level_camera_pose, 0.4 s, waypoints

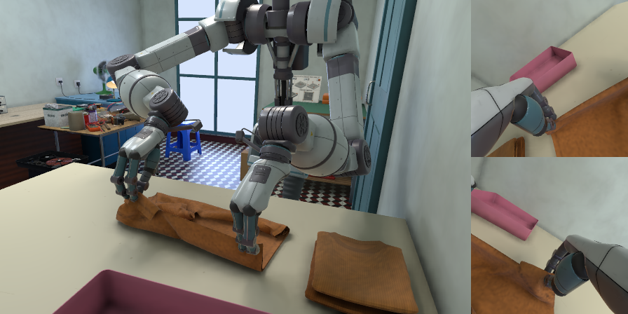R -234 325 695, -12 96 -24, -41 -27 -87, 0, tips 22 50 151, 30 70 154, 6 70 153. L 37 356 543, 0 100 0, 42 0 91, 0, tips 21 -47 154, 31 -63 155, 6 -61 155. Base. Camera 1245, 1 31 95, 100 -3 0
R442581424488596476459473413000t500500500i500500500m500500500 L509589386500600500542500591000t500500500i500500500m500500500 B500500500

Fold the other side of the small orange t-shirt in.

Rt501508497i500492497m500498499 Lt502482494i498512495m500505498
